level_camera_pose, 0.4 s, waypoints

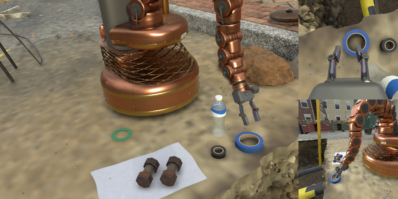R 347 706 949, 21 82 -52, -92 0 -38, 44. Camera 802, -6 51 86, 99 12 0
R587677487521582448408500462044

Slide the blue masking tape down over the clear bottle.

R590681488522582447408500462044
